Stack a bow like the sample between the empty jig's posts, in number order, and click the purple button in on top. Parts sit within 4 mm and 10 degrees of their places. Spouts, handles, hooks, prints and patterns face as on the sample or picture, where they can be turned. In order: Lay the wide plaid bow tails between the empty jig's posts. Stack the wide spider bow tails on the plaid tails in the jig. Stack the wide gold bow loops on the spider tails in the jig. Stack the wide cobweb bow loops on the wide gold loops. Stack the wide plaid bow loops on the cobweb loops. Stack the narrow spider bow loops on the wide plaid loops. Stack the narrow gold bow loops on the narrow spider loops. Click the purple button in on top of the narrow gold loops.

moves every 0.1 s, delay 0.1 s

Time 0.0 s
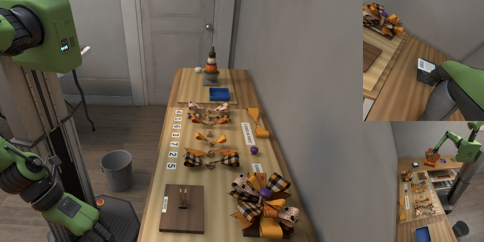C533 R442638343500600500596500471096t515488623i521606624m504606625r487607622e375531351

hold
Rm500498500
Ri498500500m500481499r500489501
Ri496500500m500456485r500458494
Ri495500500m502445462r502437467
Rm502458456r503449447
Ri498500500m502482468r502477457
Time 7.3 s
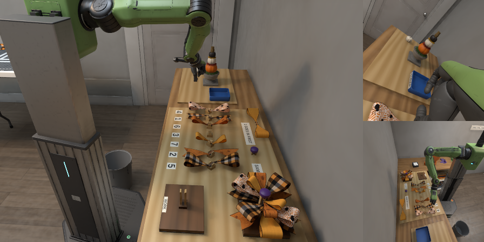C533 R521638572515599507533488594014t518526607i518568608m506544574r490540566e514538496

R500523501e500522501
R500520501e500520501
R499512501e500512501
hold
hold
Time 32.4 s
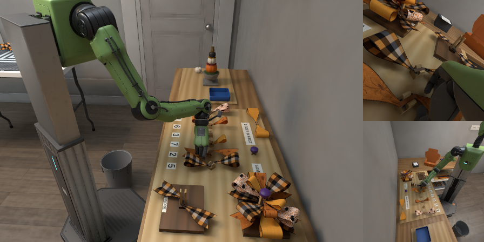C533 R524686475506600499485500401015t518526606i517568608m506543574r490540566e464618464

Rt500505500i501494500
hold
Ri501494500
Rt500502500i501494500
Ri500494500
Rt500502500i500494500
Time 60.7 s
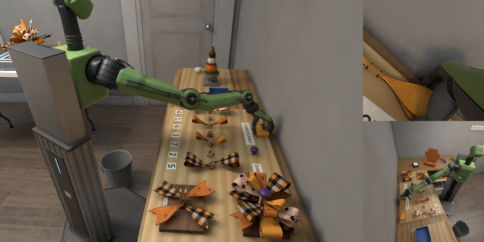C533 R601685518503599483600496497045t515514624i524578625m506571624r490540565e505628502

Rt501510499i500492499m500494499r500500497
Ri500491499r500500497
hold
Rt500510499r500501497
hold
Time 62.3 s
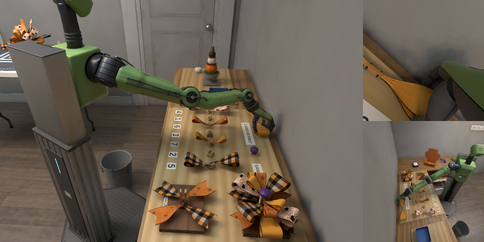C533 R601682518503599483600496497043t515514624i524576625m506569624r490542556e505626502

R499483501499501497500
R496485502500502494500
R493488504501501491500
R491490505502499488500
R489490505502497486500
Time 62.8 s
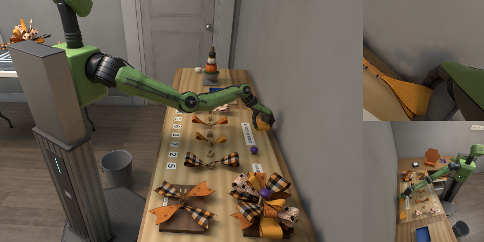C533 R599674519513598483599486495043t515514624i524576625m506569624r490542556e502634493

R487488506503494485500
R484485509504492485500
R481485512505490486500
R478485515506488487500
R475486517506486488500
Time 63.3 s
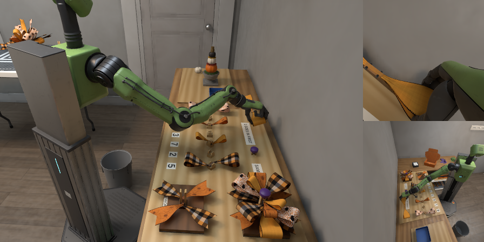C533 R591666524542591494591459508043t515515624i524576625m506569624r490542556e495641474

R472487517505485490500
R470487516505485492500
R469486515505484493500
R469486513504483494500
R470487512502482496500
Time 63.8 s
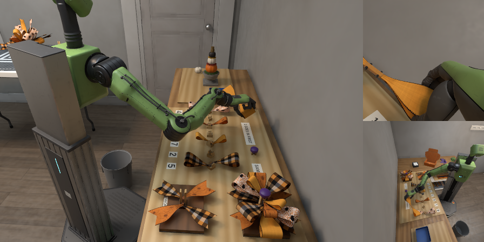C533 R579659532553584513580445525043t515514624i524576625m506569624r490542556e493633455

R471487511501481498500
R472488511499481500500
R474489512497482502500
R476492513495482504500
R478494515494483505500
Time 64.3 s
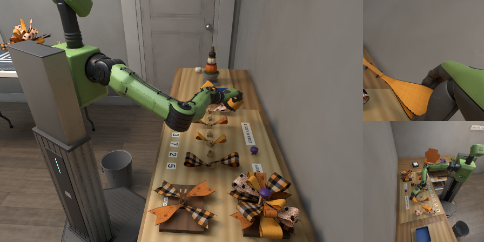C533 R563653539546584529565446553043t515515624i524576625m506569624r490542556e499606445

R479496517492484506500
R480497518491485506500
R480499520490486507500
R481501521489487507500
R481503523488488508500
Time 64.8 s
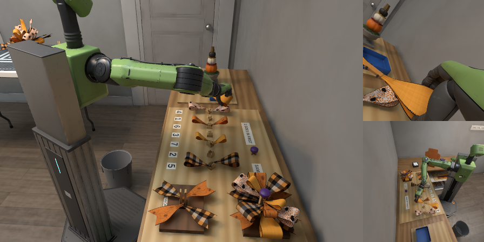C533 R552652548529592525554463576043t515515624i524576625m506569624r490542556e506576460

R481505524487489507500
R481505524487490506500
R481505522489491506500
R484505519491493505500
R487505515492495503500
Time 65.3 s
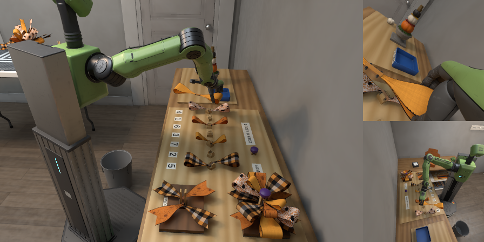C533 R543655559516598510543484589043t515515624i524576625m506569624r490542556e506558486

R493503509
R497500504498499501500
R500499500
hold
Ri500494500m499497500r500501500
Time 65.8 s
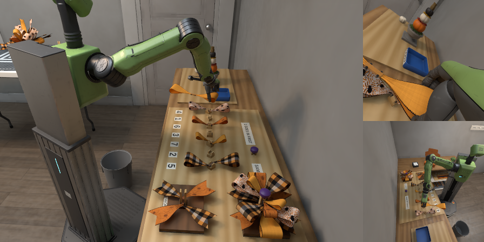C533 R540656562513599505540490591043t515515624i524576625m506569624r490542556e506556492

hold
B500500499
B500500493
B500500484
B500500473
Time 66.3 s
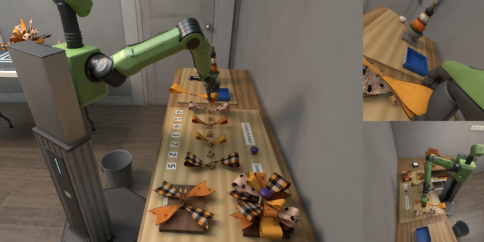C533 R541656560513599505541490591043t515515624i524576625m506570625r490543556e505556490

R500500498 B500500465
B500500457
B500500450
B500500442
R500499499500501500500 B500500435
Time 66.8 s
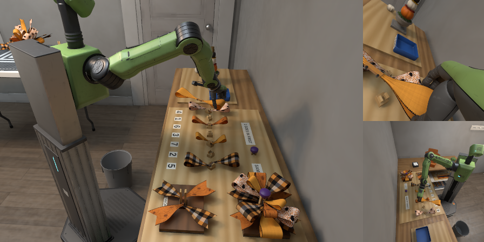C533 R548656536514599503554490584043t515515624i524576625m506570625r490543556e502556470

B500500430
B500500425
R500500499500500500500 B500500421
B500500417
B500500415
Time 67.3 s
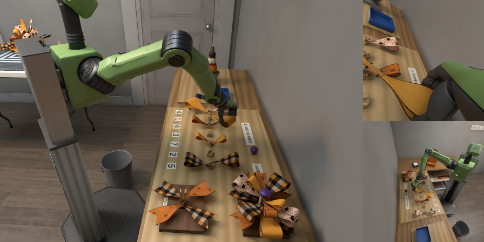C533 R551656487514599499576490564043t515515624i524576625m506570625r490543556e490557439

B500500413
B500500413
B500500413
B500500414
B500500416
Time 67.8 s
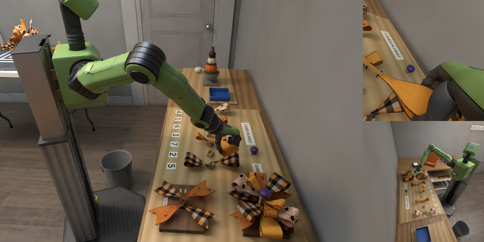C533 R541656441513599495591490540043t515515624i524576625m506570625r490543556e466557409

B500500420
B500500424
B500500429
B500500435
R500499501 B500500442
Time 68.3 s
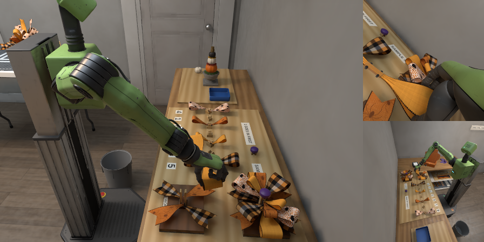C533 R518656400512599492598490514043t515515624i524576625m506570625r490543556e438557391

B500500448
B500500456
R501500501 B500500464
B500500472
R501500501 B500500481
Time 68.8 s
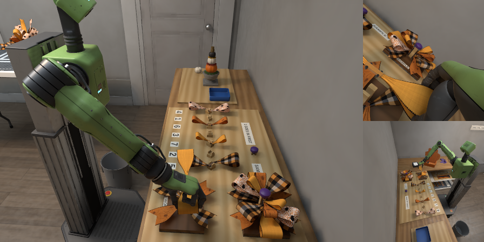C533 R499656379510599490599490497043t515515624i524576625m506570625r490543556e422556384

R501500501 B500500490
hold
R501500501
hold
hold
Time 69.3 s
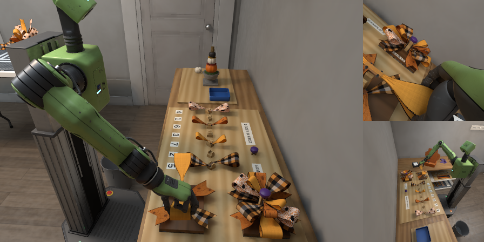C533 R497656377510599490599490495043t515515624i524576625m506570625r490543556e420556383

R500501501
R501506503499501502500
R502511505499502503500
R502513504498503503500
R501511503498502502500
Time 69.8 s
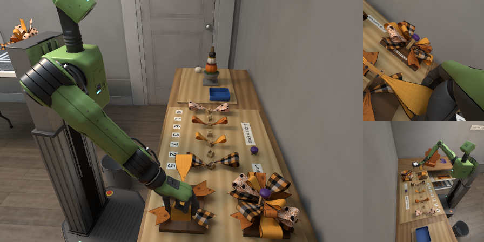C533 R498660378506599488599493493043t515515624i524576625m506570625r490543556e425556386

R500506502498501501500
hold
hold
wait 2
R499500499
hold
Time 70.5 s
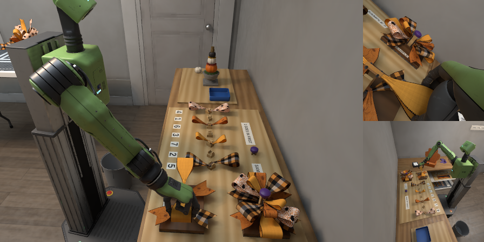C533 R498661378506599486599493492043t515515624i524576625m506570625r490543556e427557387

hold
hold
R499501499
hold
R499502499
R500502500499500500500
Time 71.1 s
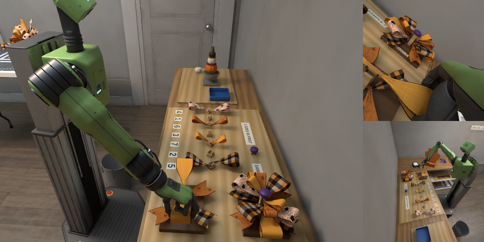C533 R497662378505599486599493492043t515515624i524576625m506570625r490543556e427557386

R500503501
R500504502499500501500
R500504501499500501500
R500504501498500500500t500510499i499494499m500495499
hold
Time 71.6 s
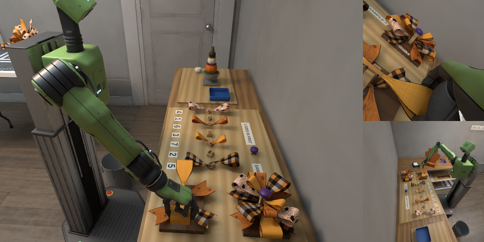C533 R497663378504599484600494492043t515515624i524576625m506570625r490543556e429558387

hold
R500500500
hold
hold
R500505500e500505500
R500513500e500513500
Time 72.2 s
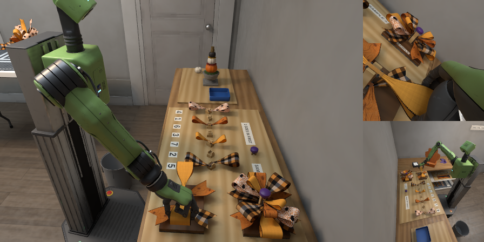C533 R497665378505598483599494492043t515515624i523576625m506569625r490543556e429558387

R500521500e500521500
R500523500e500523500
R500520500e500520500
R500511500e501511500
hold
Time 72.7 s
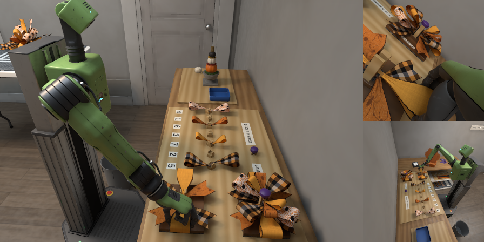C533 R497674378505598483599494492043t515515624i523576625m506569625r490543556e429568387

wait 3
Rt500507499i500496499m500497499
Rt500502500i500499500m500499500
Rt500499500i500501500m500501500
Rt500498500i500502500m500502500
Rt500497500i500503500m500503500
Rt500496500i500504500m500505500
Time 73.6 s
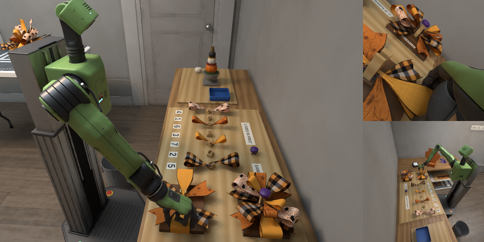C533 R497674378505598483599494492047t515512624i523578625m506571625r490543556e429568387

Rt500488500i500514500m500519500r500498505
Ri500514500m500519500r500497506
Rt500493500i500509500r500498507
Rt500499500r500499505
Rr500500504
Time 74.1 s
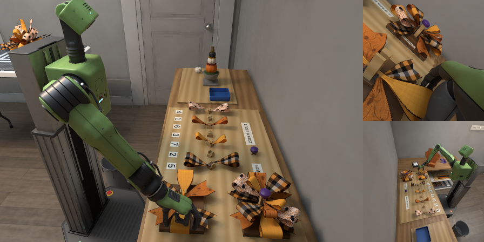C533 R497674378505598483599494492076t515501624i524592625m506592625r490540563e429568387

hold
hold
Rr500500501
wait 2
R500493501501499499500
R500484500502498497500t500497500i500503500m500503500
R498471499502496493500
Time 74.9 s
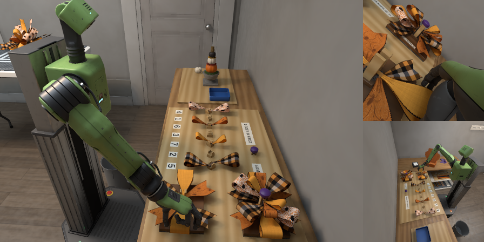C533 R497671378507599485599492493077t515501624i524593625m506593625r490540566e426567386

R498464497501495490500m500503500
R501465490497492490500
R505472481492491494500
R509481476489491498500
R509489477489492501500
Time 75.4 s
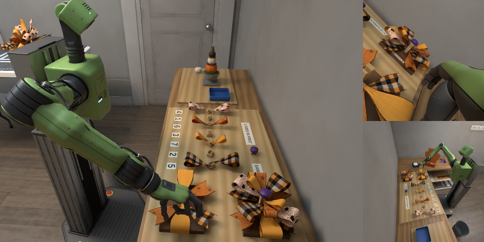C533 R499656371521595479598480508081t515499624i524595625m506595625r490540566e411566380

R508494481490494502500
R506496485492496502500
hold
R501499497499499501500
hold
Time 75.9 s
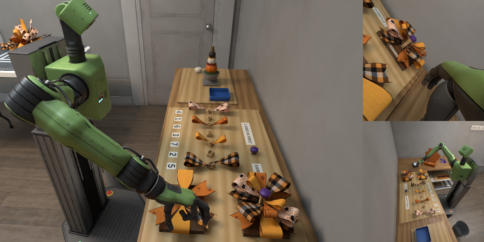C533 R501654365520593470597484516082t515499624i524595625m506595625r490540566e413565382

hold
R500500501
hold
R500500501
R500500501
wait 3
B500500504
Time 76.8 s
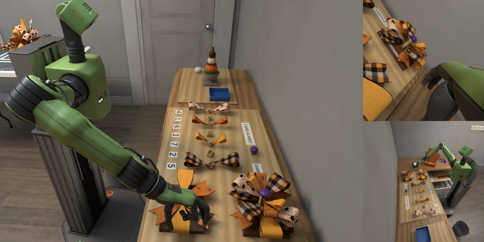C533 R502654365520593470597485517082t515499624i524595625m506595625r490540566e414565382

B500500511
B500500520
R501500501 B500500529
R501500502 B500500538
B500500546
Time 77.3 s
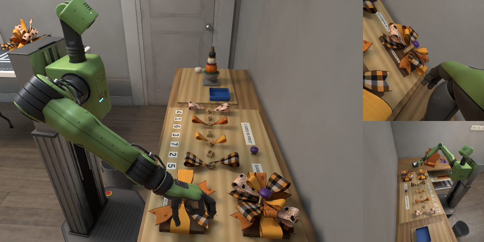C533 R510654372522593471596485523082t515499624i524595625m506595625r490540566e423565385

B500500552
B500500558
R500499501 B500500565
B500500571
B500500576
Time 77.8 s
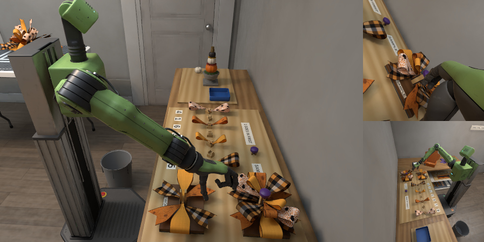C533 R533654401527593476590485542082t515499624i524595625m506595625r490540566e447565396

B500500579
R500500501 B500500583
B500500585
B500500587
B500500588
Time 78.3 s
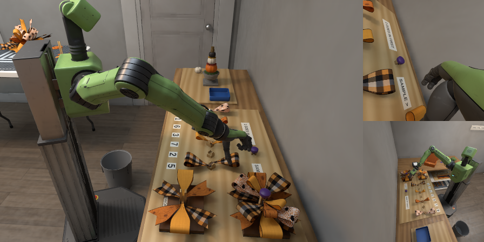C533 R556654449533593485574485566082t515499624i524595625m506595625r490540566e475565419

B500500588
B500500587
B500500585
B500500583
B500500579
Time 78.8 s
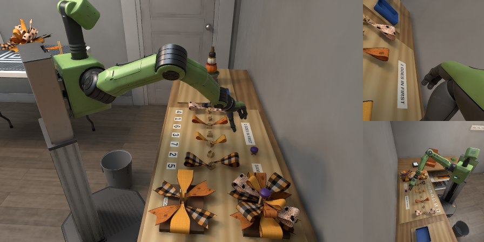C533 R563654504536593496550485585082t515499624i524595625m506595625r490540566e495565451

B500500575
B500500569
B500500564
R500499499 B500500557
B500500550
